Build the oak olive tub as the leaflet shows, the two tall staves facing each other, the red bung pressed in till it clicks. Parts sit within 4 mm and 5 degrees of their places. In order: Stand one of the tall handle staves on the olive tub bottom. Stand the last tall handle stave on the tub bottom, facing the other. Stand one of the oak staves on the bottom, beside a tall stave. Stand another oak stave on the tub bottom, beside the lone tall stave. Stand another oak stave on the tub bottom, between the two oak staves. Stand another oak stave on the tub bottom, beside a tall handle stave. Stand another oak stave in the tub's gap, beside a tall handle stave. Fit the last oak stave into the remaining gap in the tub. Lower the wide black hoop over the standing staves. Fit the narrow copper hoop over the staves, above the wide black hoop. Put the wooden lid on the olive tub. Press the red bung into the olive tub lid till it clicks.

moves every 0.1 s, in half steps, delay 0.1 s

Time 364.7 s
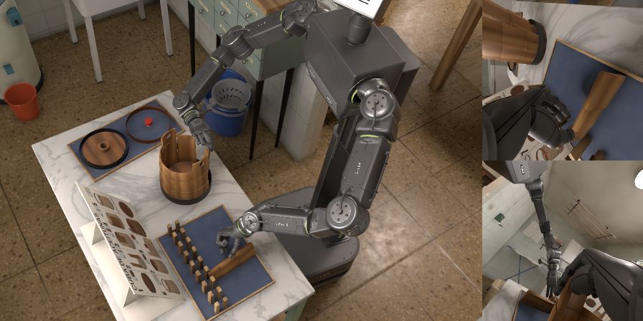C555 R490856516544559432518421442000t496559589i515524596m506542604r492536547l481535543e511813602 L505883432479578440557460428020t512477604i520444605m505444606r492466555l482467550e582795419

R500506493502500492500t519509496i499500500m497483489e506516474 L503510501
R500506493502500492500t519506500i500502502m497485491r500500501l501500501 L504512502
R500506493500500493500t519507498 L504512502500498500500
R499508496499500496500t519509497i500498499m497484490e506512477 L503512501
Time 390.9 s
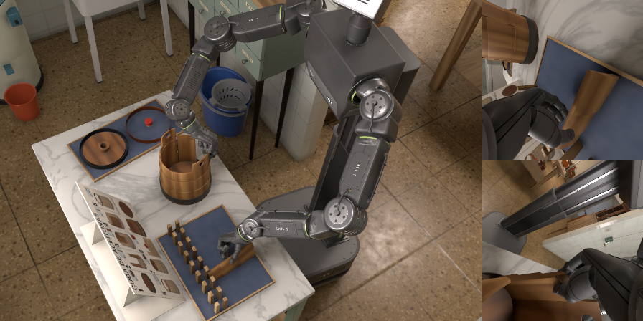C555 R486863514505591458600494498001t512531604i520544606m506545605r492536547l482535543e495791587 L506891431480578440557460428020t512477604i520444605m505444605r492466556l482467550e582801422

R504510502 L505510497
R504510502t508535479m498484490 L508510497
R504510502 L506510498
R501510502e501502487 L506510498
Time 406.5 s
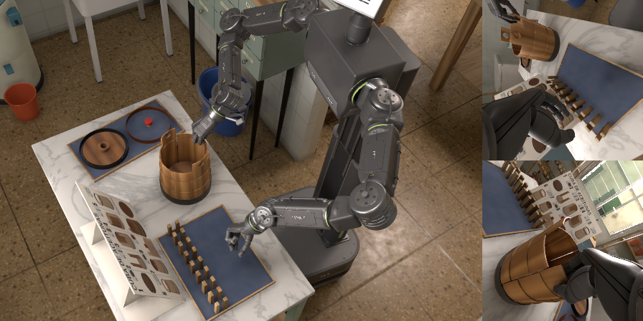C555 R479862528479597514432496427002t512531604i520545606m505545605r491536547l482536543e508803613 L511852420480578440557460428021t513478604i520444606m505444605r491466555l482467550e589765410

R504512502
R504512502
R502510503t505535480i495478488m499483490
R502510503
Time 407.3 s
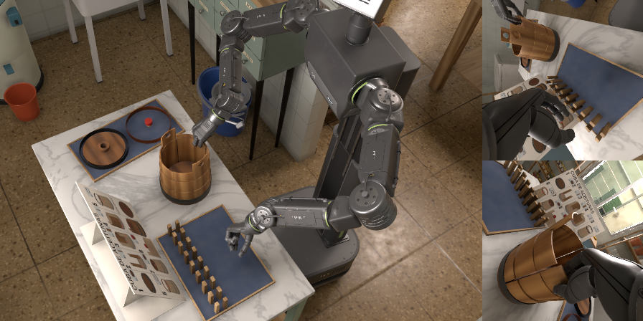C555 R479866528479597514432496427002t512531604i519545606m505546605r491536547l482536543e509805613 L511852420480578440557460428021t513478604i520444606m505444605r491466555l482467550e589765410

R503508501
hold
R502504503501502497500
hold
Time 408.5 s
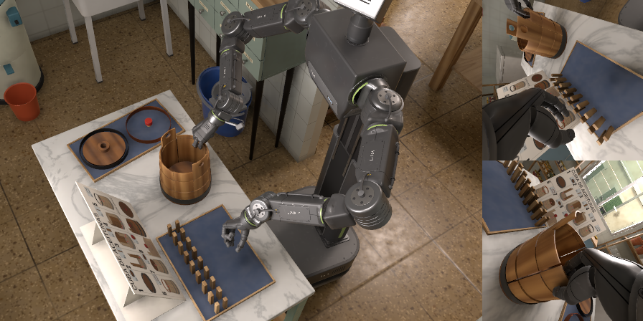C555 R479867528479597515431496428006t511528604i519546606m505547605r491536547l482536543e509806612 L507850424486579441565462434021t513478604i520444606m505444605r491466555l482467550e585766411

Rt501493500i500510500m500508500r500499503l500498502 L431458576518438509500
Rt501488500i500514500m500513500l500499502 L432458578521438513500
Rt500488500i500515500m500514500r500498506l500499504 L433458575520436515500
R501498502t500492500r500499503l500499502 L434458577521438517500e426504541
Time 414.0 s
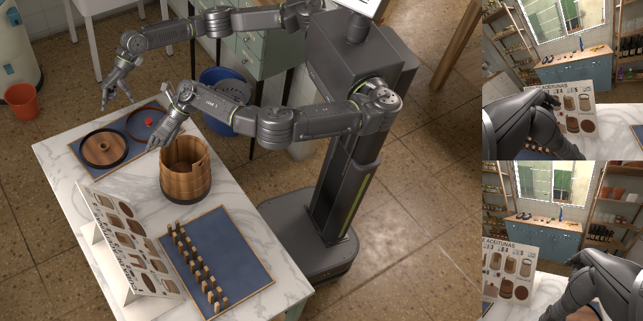C555 R414816527521584449408500462060t513490603i513589604m505537564r492534555l482532550e493784593 L446815493466593516543500590059t512510603i513412604m505464563r491466555l482467550e532759463

B500497501
B501490502
B502482505
B503473507
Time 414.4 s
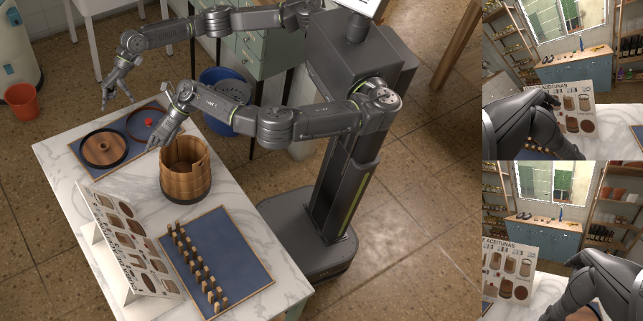C555 R413816528521584450408500461059t513489603i513587605m505537562r492534555l482532550e492784595 L446815493466593516543500590059t512510603i513412604m505464563r491466555l482467550e532759464

B504465509
B505458511
B505453512
B506448514
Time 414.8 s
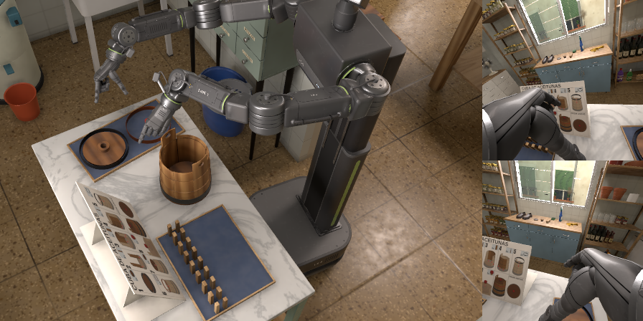C555 R405816537523584450409500459059t513489603i513587605m505537562r492534555l482532550e483784604 L439815504466593515540500591059t512510603i513412604m505464563r491466555l482467550e527759475

B507444515
L503498501 B507442515
B506441515
B507442515
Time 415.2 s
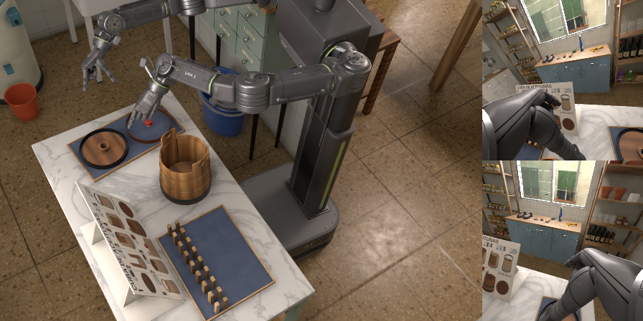C555 R392816552525584451411500454059t513489603i513587605m505537562r492534555l482532550e465784624 L427815520465593513536500593059t512510603i513412604m505464563r491466555l482467550e515759498

B507443515
R505496497 B506446514
B505451513
B505457511
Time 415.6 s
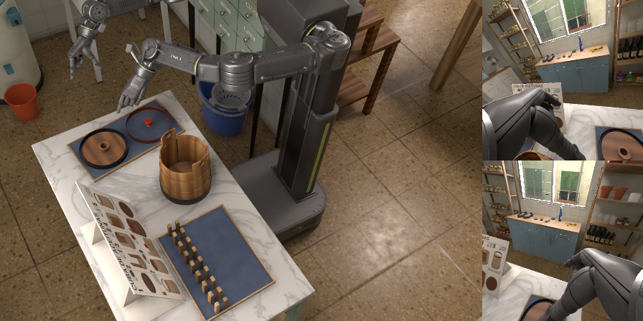C555 R381816562527584452413500451059t513489603i513587605m505537562r492534555l482532550e453784636 L417815533465593511532501595059t512510603i513412604m505464563r491466555l482467550e508759511

B505463510
B503470508
B502478506
B501487503
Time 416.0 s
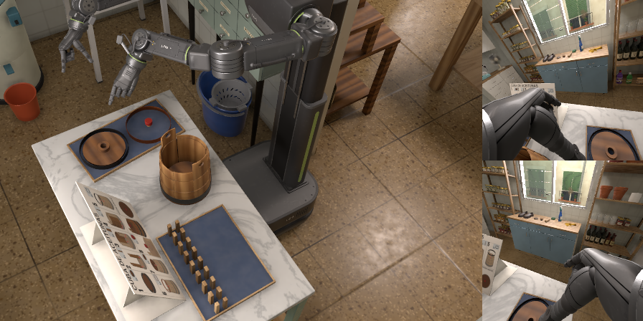C555 R373816569529584453415500448059t513489603i513587605m505537562r492534555l482532550e442784646 L410815541464593510529500596059t512510603i513412604m505464563r491466555l482467550e501758523

hold
hold
hold
hold
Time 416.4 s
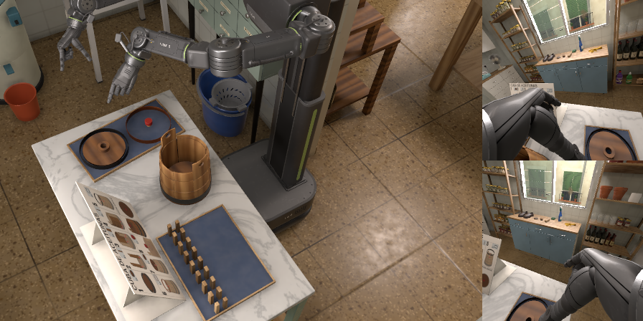C555 R372816570528584453415500448059t513489603i513587605m505537562r492534555l482532550e440784648 L410815541464593510529500596059t512510603i513412604m505464563r491466555l482467550e499758525

hold
hold
L503498501
hold
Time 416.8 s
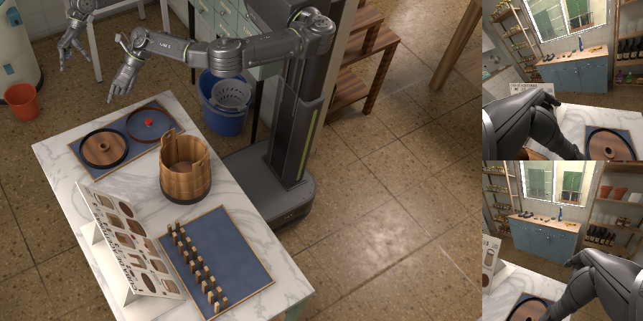C555 R372816571529584453415500448059t513489603i513587605m505537562r492534555l482532550e440784648 L410815542464593510529500596059t512510603i513412604m505464563r491466555l482467550e499759526

R507496497
hold
hold
hold
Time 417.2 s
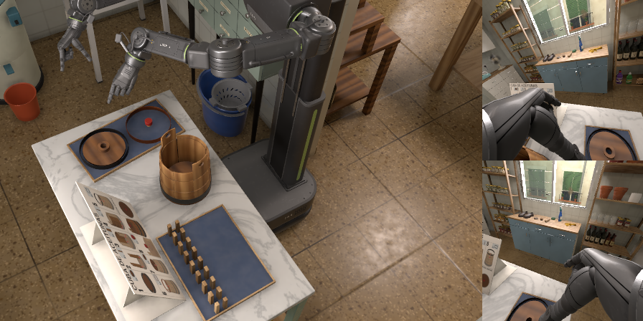C555 R372816570529584453415500448059t513489603i513587605m505537562r492534555l482532550e440784648 L410815541464593510529500596059t512510603i513412604m505464563r491466555l482467550e499759525

hold
hold
hold
hold
hold
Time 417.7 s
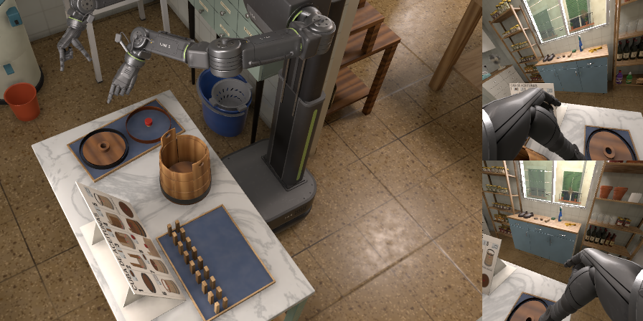C555 R372816570529584453415500448059t513489603i513587605m505537562r492534555l482532550e440784648 L410815542464593510529500596059t512510603i513412604m505464563r491466555l482467550e499759525

hold
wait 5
R506500499 L504500500
R506504499e500506491 L504506500e497510504
R504514500e500514491 L504514500e497520504
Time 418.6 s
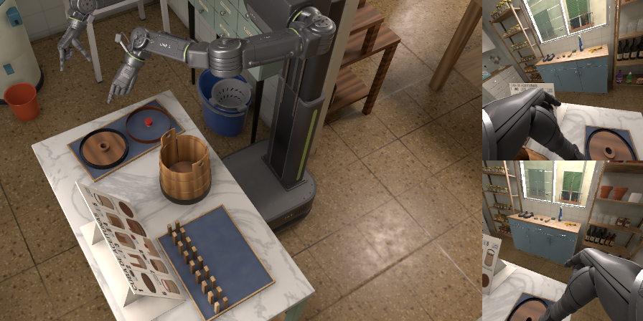C555 R372816570529584453415500448059t513489603i513587605m505537562r492534555l482532550e440784648 L410815542464593510529500596059t512510603i513412604m505464563r491466555l482467550e499759525

R504524500e500526491 L504524498e499530503
R504534500e500536491 L504536498e499542503
R504544500e500544491 L504546498e497548504
R504554500e500550491 L504554498e497556504
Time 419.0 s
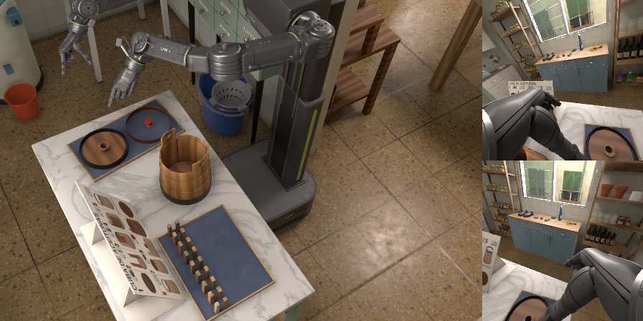C555 R372821570529584453415500448059t513489603i513587605m505537562r492534555l482532550e440788648 L410821542464593510529500596059t512510603i513412604m505464563r491466555l482467550e499763525

R504556500e500552491 L504556500e497558504
R504554500e500552491 L504556500e497558504
R506550499e500550491 L504552500e497556504
R506544499e500546491 L504546498e497552504
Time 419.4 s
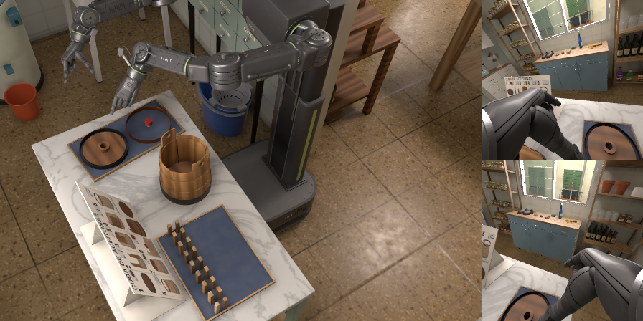C555 R372833570529584453415500448059t513489603i513587605m505537562r492534555l482532550e440799648 L410832542464593510529500596059t512510603i513412604m505464563r491466555l482467550e499775526

R505540497e500544491 L504542498e499548503
R504544500e499546489 L504544498e499550503
R504544500e500546491 L504546500e499550503
R504544500e500544491 L504544500e499550503
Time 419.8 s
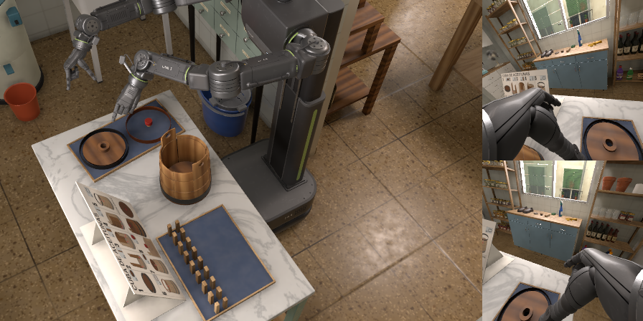C555 R372840570529584453415500448059t513489603i513587605m505537562r492534555l482532550e440806648 L410839542464593510529500596059t512510603i513412604m505464563r491466555l482467550e499781526

R504540500e498542492 L504540500e499546503
R504544500e498544492 L504544500e499550503
R504544500e498546492 L504546498e497550504
R504544500e498546492 L504546498e497552504
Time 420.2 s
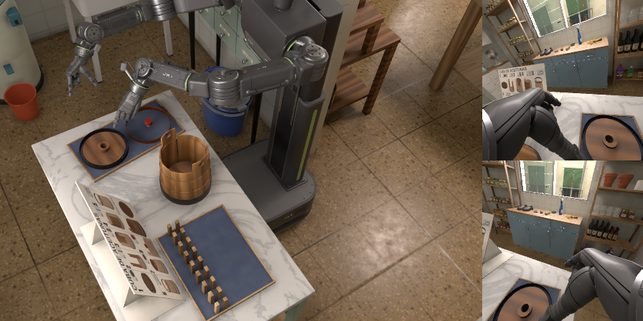C555 R372848570529584453415500448059t513489603i513587605m505537562r492534555l482532550e440814648 L410848542464593510529500596059t512510603i513412604m505464563r491466555l482467550e499789526

R504546500e500548491 L504546498e497552504
R504542500e500544491 L504542500e499550503
R504542500e500542491 L504542500e497548504
R504540500e498540492 L503542501e497546504
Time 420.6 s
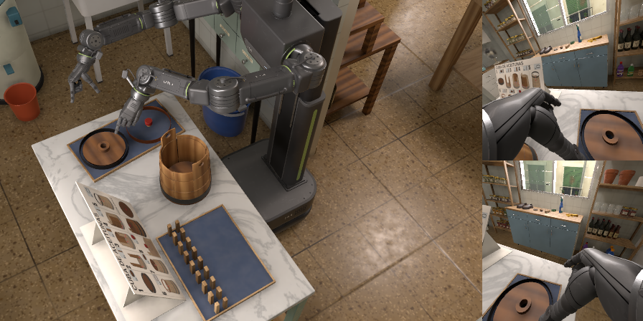C555 R372856570529584453415500448059t513489603i513587605m505537562r492534555l482532550e440822648 L410856542464593510529500596059t512510603i513412604m505464563r491466555l482467550e499798526

R504540500e498542492 L502542499e497546504
R504542498e498544492 L504544498e497548504
R504546498e500548491 L504546498e499552503
R504546500e500550491 L504546500e499552503
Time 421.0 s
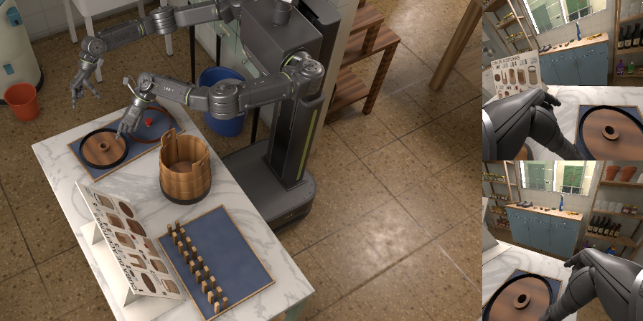C555 R372865570529584453415500448059t513489603i513587605m505537562r492534555l482532550e440832648 L410865542464593510529500596059t512510603i513412604m505464563r491466555l482467550e499808526

R504544500e501548493 L504544500e499550503
R504544500e499546494 L504546500e499550503
R504548500e499548494 L504548498e499554503
R504548500e499550494 L502548499e497554504
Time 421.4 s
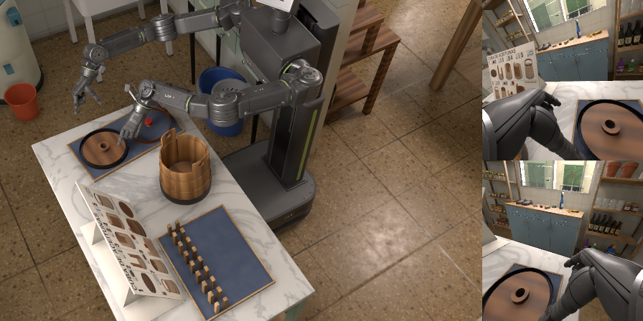C555 R372873570529584453415500448059t513489603i513587605m505537562r492534555l482532550e440839648 L410873542464593510529500596059t512510603i513412604m505464563r491466555l482467550e499814526

R504544500e499548494 L502542499e499552503
R504534500e499542494 L503534501e499544503
R504522500e499530494 L504522500e499532503
L504512500
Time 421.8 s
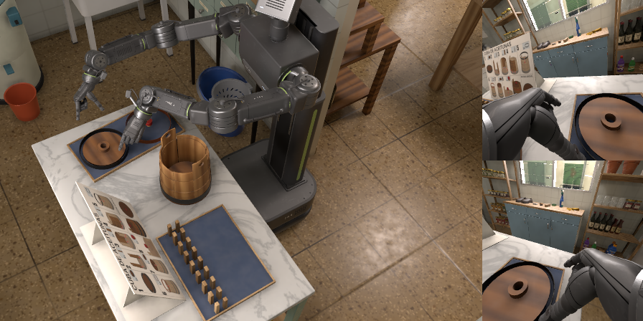C555 R372881570529584453415500448059t513489603i513587605m505537562r492534555l482532550e440847648 L410880542464593510529500596059t512510603i513412604m505464563r491466555l482467550e499823526

hold
hold
hold
hold
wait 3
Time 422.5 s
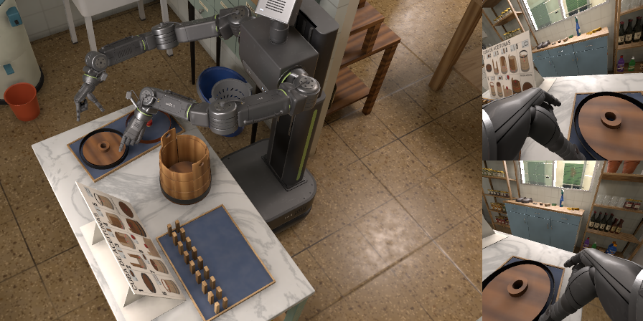C555 R372882570529584453415500448059t513489603i513587605m505537562r492534555l482532550e440849648 L410881542464593510529500596059t512510603i513412604m505464563r491466555l482467550e499824525

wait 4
R501522497 L503520496
R497544495499500503500 L502542495
R501560493 L501558493
R505560491500500500500 L501558493
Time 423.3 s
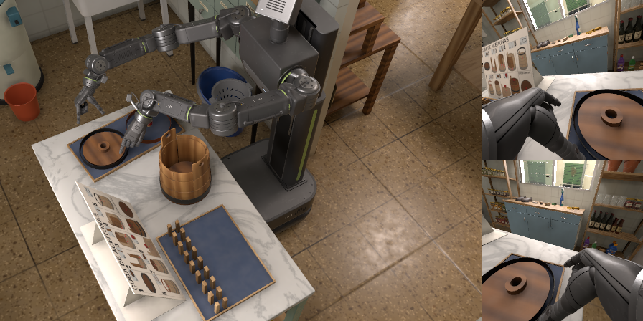C555 R372888569528584453415499448059t513489603i513587605m505537562r492534555l482532550e441852645 L410887541464593510529500596059t512510603i513412604m505464563r491466555l482467550e499828526

R507542497 L502540495
hold
hold
hold
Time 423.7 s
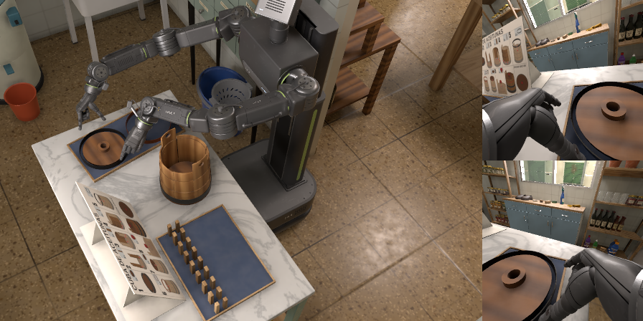C555 R372893569529584453415500448059t513489603i513587605m505537562r492534555l482532550e441854644 L410892540464593510529500596059t512510603i513412604m505464563r491466555l482467550e499831526

hold
hold
hold
R504498500
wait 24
R505506497 L503506501
R505514497 L500516500
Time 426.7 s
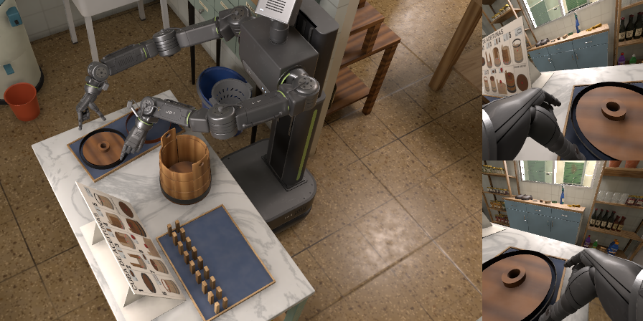C555 R372894569529584453415500448059t513489603i513587605m505537562r492534555l482532550e442854644 L410892540464593510529500596059t512510603i513412604m505464563r491466555l482467550e499831526

R506524495 L498526501e498534510
R508530494 L496532502e499546512
R507534492 L496536502e500552513
R507532492 L495536503501498502500e501550517
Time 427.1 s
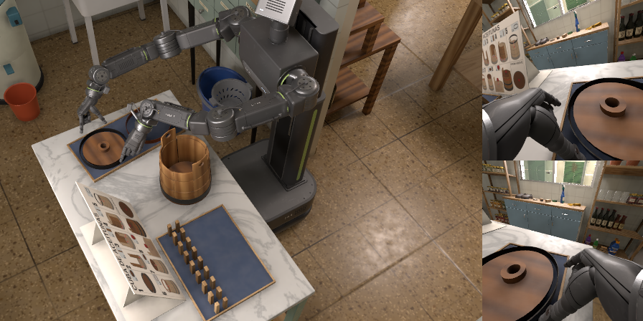C555 R373898568529584453415500448059t513489603i513587605m505537562r492534555l482532550e442855642 L409897541464593511529500596059t512510603i513412604m505464563r491466555l482467550e498836528

R509526491 L493530503e498542523
R513520490 L491522504e497532526
R514510487 L489512505e495524527
R514504487 L489504505500500500500e495520527
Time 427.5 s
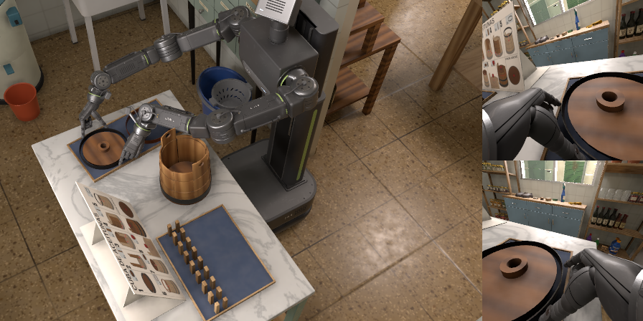C555 R373903566529584453415500448059t513489603i513587605m505537562r492534555l482532550e443857640 L407902541464593510528500596059t512510603i513412604m505464563r491466555l482467550e498843531

R512500488 L490500502e496516524
R511498490 L492498502e495514522
R510498493 L495500503
R508496494502498499500 L499498503t502500500
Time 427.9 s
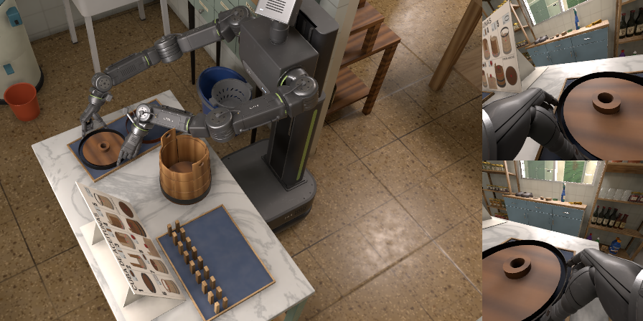C555 R374904565528584453415500448061t512489603i511589604m505537562r492534555l482532550e443858639 L405903542464593510528500596061t511510603i511410603m505464563r491466555l482467550e497846534

R507488497i502500500 L501490502t503500500i503502501
R507478497500498500500i503500500 L501478502
R507456497 L501456502
R510434498i504499501 L504434503t503499501i504502502
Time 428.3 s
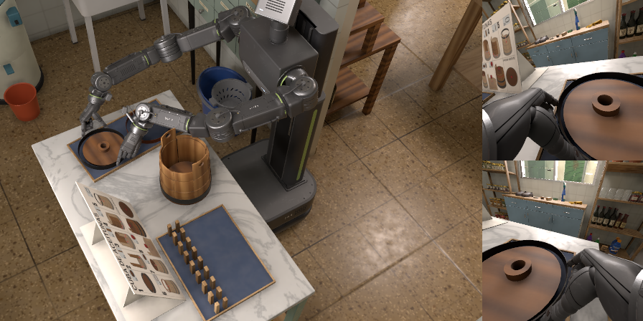C555 R374902565529584454415500448062t512489603i511590603m505537562r492534555l482532550e443857639 L404901542464593510528500596062t512511603i511410603m505464563r491466555l482467550e497846535

R517412494500500500500t502501501 L511414499501502502500e503450470
R526402490i505499501 L519400493502504504500i505503502e509430454
R545396483500504500500e487468542 L536396483503508507500e523410432
R562394477500506500500i505496502e490468545 L552396473502510510500e538394418
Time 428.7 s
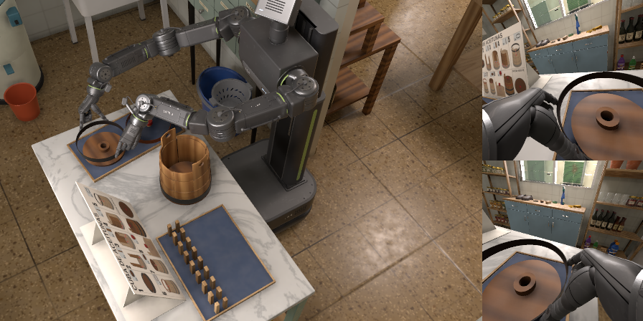C555 R377885563528584454414501449062t513489603i512592603m505537562r492534555l482532550e441853647 L407884540462592511529500596062t513511603i512408602m505464563r491466555l482467550e499834526

R579394471498508501500e491466542 L567398464504512509500i504506503e554394413
R588396467498508501500i505495502 L574400460504512509500t502499500i505507503e567398417
R591398463500508500500i505495502 L577400457504514509500i505508503e577402424
R591398463500510500500 L577400457504514509500t502498501e583412432
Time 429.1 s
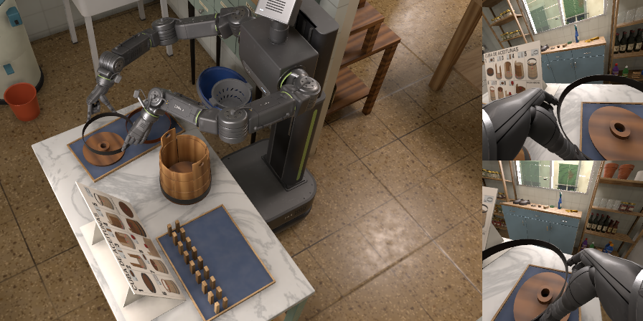C555 R388870559524584452411500455062t513489603i512591603m505537562r492534555l482532550e440848653 L417869534457589515534501594062t513512603i512409603m505464563r491466555l482467550e507820514

R591398463499510498500t501502501i505495502 L576400459506514508500i505507503e589430436
R591398463499508498500t502503501i505495502 L576402459506514508500t501496501
R591398463499508498500i505495502 L574402460507514510500
R593400463498508501500e493446470 L576404459504516509500t501496501
